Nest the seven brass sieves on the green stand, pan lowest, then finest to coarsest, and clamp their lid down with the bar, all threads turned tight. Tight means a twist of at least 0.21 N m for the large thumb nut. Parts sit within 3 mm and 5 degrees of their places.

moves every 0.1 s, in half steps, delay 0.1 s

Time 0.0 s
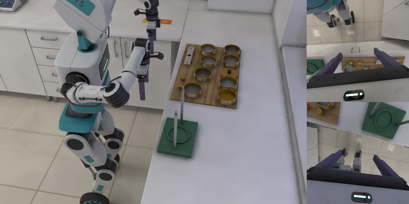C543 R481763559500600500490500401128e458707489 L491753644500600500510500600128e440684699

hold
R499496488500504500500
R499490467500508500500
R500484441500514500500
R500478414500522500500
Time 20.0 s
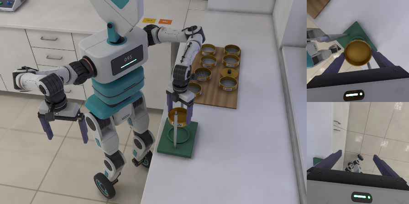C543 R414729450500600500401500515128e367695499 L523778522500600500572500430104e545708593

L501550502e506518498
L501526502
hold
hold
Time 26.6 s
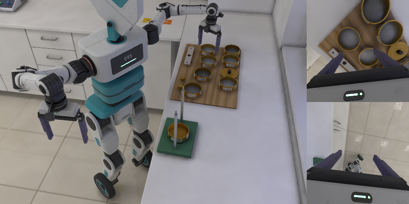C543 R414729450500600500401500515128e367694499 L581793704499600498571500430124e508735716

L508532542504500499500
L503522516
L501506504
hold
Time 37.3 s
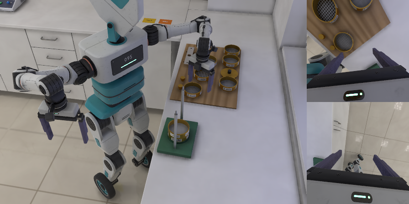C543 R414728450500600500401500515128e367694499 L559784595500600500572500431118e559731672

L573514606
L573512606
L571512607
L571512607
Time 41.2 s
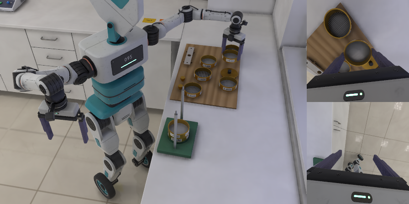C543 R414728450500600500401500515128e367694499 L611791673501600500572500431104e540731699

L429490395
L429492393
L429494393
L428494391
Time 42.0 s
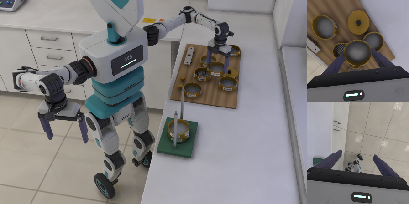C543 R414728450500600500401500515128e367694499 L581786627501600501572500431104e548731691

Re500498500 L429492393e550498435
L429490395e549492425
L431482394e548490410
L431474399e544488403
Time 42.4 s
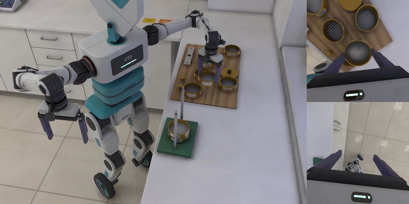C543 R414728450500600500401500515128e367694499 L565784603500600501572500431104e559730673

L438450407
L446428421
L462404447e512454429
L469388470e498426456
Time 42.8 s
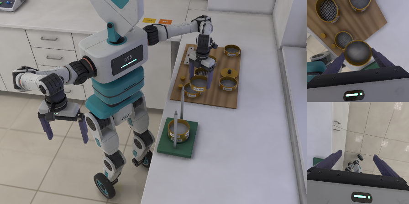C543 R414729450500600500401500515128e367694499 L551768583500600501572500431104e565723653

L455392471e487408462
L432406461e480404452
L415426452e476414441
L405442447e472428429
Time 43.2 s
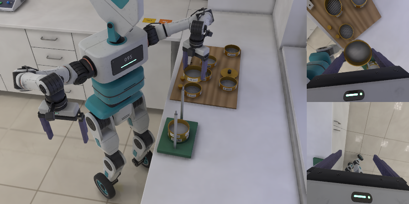C543 R414728450500600500401500515128e367694499 L537747575500600501572500431104e561703642

L400452445e470442422
L398458439e463450415
L407462428e455454409
L423466414e448462406
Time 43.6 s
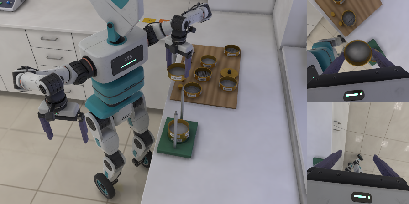C543 R414728450500600500401500515128e367694499 L515738562500600501572500431104e552691623

L462472397e451478409
L504482385e455496414
L540494386e460510423
L559502392e464518430
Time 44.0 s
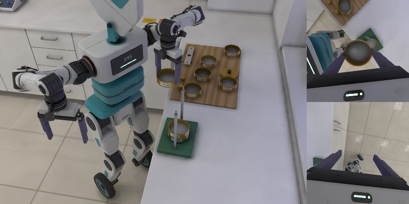C543 R414729450500600500401500515128e367694499 L513733538499600502572502431104e541689603

L558520409e472524440
L548542429e483528455
L531564460e506532481
L515580487e526534502
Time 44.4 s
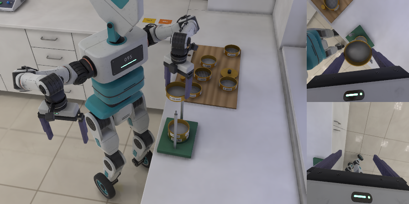C543 R414729450500600500401500515128e367694499 L522739522499600501572501431104e537695592

L507588502e535536510
L503588501e530538507
L503588501e524538503
L501586502e522538501
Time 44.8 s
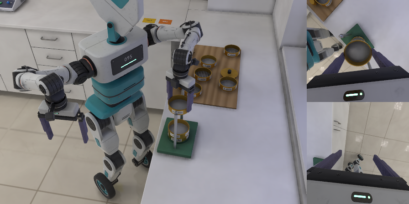C543 R414729450500600500401500515128e367694499 L523759522500600500572500431104e543703594

L500584500e521546499
L500582500
L500570500
L500550500
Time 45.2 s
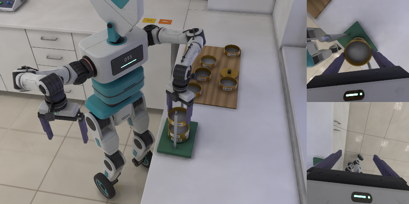C543 R414729450500600500401500515128e367694499 L523778522500600500572500431104e547712593

L500526500
hold
hold
hold
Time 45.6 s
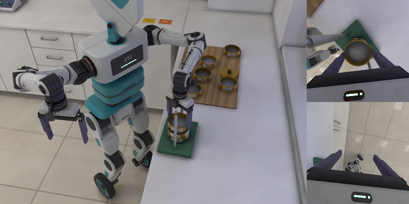C543 R414729450500600500401500515128e367694499 L523783522500600500572500431104e547714593

hold
L501506502
L501514502
L500518500
L500516500
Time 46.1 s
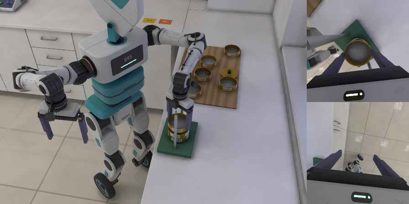C543 R414729450500600500401500515128e367694499 L523786522500600500572500431104e548716593

L500514500
L500510500
L500506500
hold
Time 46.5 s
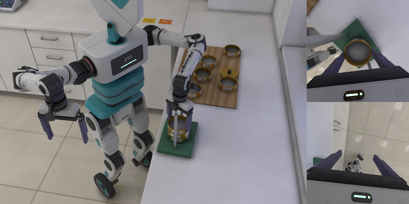C543 R414728450500600500401500515128e367694499 L523788522500600500572500431104e548717593

hold
L500500500500500500514
hold
hold
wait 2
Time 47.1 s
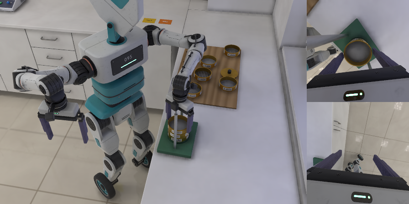C543 R414729450500600500401500515128e367694499 L523788522500600500572500431118e548717593

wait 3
L500480500
L501456502
L496424508e493454511
L488408521e496446518
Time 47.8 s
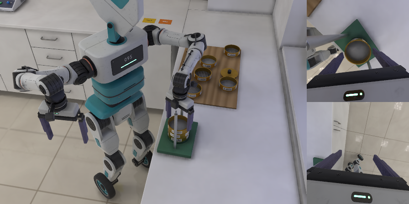C543 R414729450500600500401500515128e367694499 L523781523500600500572500431118e547712594

L466432556e512460536
L445472590e526476553
L438494605500500500500e528480558
L437502609
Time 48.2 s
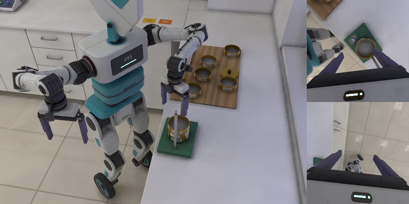C543 R414729450500600500401500515128e367694499 L514769537500600499572499431118e551704604

L447506614
L467510616
L511518608e534510584
L555526596e539526605
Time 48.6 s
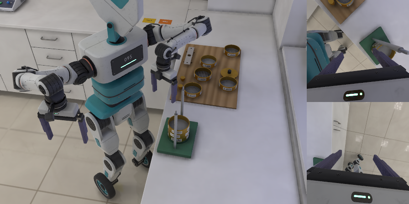C543 R413729450500600500401500515128e367694499 L506770562501600499572498431118e558704620

L588530576e535540613
L604534560503500501503e524546612
L610534552
L611532550
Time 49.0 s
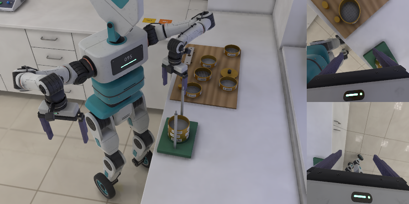C543 R414729450500600500401500515128e367694499 L525777577500600499572500431118e564714645

L613530549
L612528551
L600520566
L585516584
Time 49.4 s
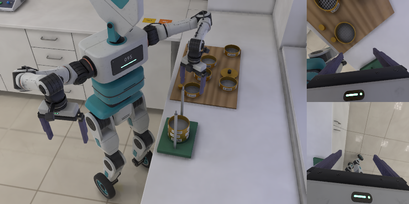C543 R414729450500600500401500515128e367694499 L549783588499600499572500431121e561723665

L563514601
L547514615
L538514620
L533514620
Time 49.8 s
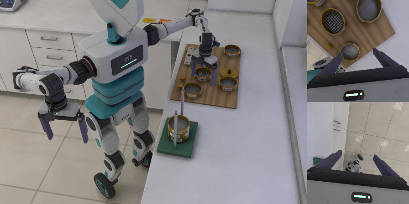C543 R414728450500600500401500515128e367694499 L563786612500600499572500431121e550731688

L531512620
L530512621502500499503e423540566
L530514621
L529516619
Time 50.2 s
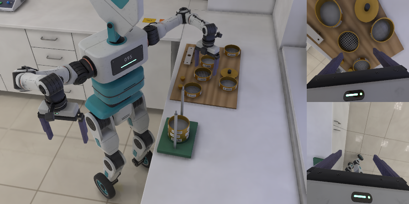C543 R414728450500600500401500515128e367694499 L570789641500600499572499430124e532739705

L530516621e431502540
L530514621e435486534
L530516616e444486527
L528520609e456494519
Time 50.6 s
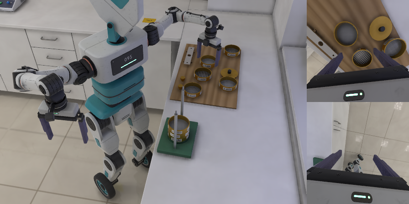C543 R414728450500600500401500515128e367694499 L576792665499600499572500430124e517738712

L521528575e475506508
L511532539
L504522513
hold
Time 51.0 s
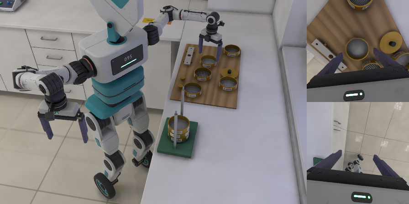C543 R414728450500600500401500515128e367694499 L579798679499600499572500431124e513739714

hold
hold
L502516499
L502532499502500499500
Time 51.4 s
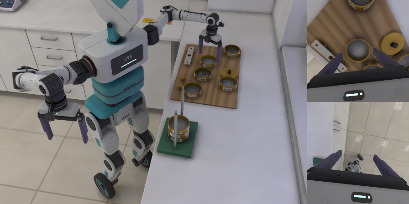C543 R414729450500600500401500515128e367694499 L579799679500600500572500431124e513739714

L502536499
L502534499
L500522500
L500506500
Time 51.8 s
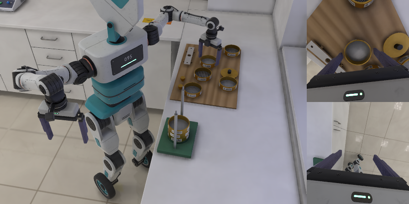C543 R414729450500600500401500515128e367694499 L580806679500600501572500431124e513739714

hold
L500500500500500500469
L500500500
hold
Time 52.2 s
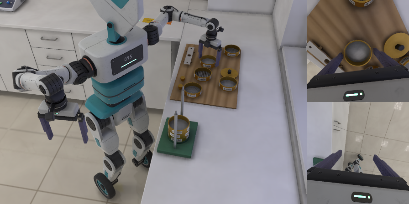C543 R414729450500600500401500515128e367694499 L580807679500600501572500431116e513739714

hold
hold
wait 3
L500478500
L499454496
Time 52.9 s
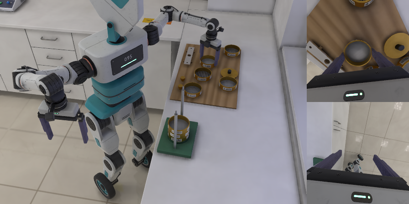C543 R414728450500600500401500515128e367694499 L580806679500600501572500431104e513739714

L494430477e513498496
L491416453500500500500e525490492
L483438417e536480488
L476470390e549480482
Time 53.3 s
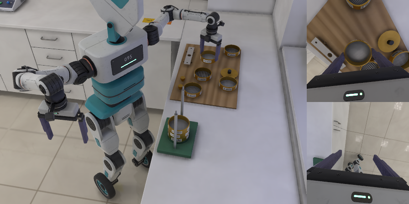C543 R414728450500600500401500515128e367694499 L578790671501600500572500431104e518736712

L472486379e562486471
L472488377e566494465
L472490379
L474490378
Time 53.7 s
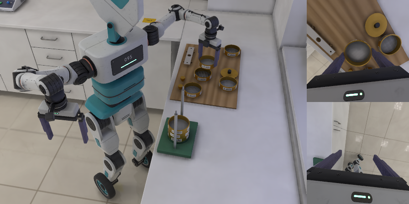C543 R414728450500600500401500515128e367694499 L571787642500600501572500431104e533734704

L472490377
L470488377
L468488378
L466490379
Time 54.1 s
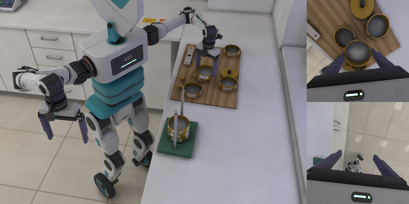C543 R414728450500600500401500515128e367694499 L565785618500600501572501431104e551731686

L459492383e558480401
L451488390
L433474406
L416460425
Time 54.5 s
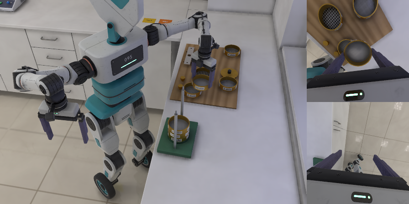C543 R414729450500600500401500515128e367694499 L555782593500600501572501431104e563726663

L412442439
L414428444e508452415
L419422445
L422418448
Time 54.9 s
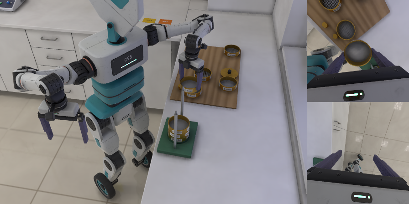C543 R414728450500600500401500515128e367694499 L536769579501600500572500431104e564716643

L422418448
L424416447e470428422
L425416445e456416430
L428420442e447416435
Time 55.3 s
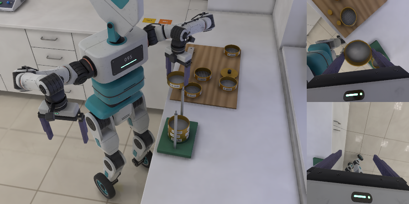C543 R414728450500600500401500515128e367694499 L519750567500600501572500431104e557701624

L448426425e443434430
L473436406e437444432
L509458394e443466435
L539478388e455492433
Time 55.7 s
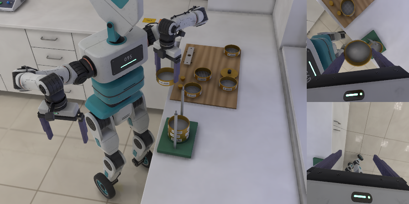C543 R414729450500600500401500515128e367694499 L509735549500600502572501431104e544688608

L558494390e460510431
L563506397e461518433
L549534425
L532562456
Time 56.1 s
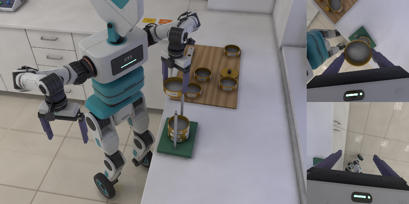C543 R414729450500600500401500515128e367694499 L520734526499600501572502431104e536692594

L517578482
L509586495
L503588501e528530508
L501586502
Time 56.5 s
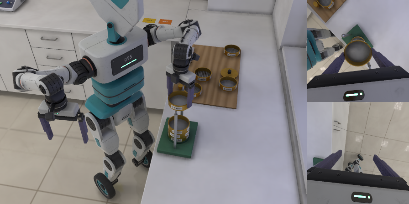C543 R414728450500600500401500515128e367694499 L523752522500600500572500431104e541700594

L500584500
L501582502
L501568502
L500548500
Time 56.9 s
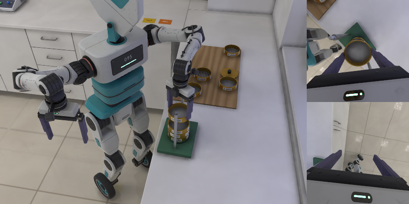C543 R414729450500600500401500515128e367694499 L523771522500600501572500431104e545708594

L500524500
L500508500
L500500500
hold
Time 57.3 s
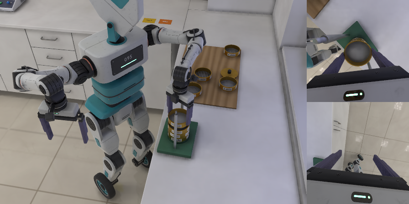C543 R414729450500600500401500515128e367694499 L523776522500600500572500431104e546710593

hold
L500506500
L501514502
L501516502
L500514500
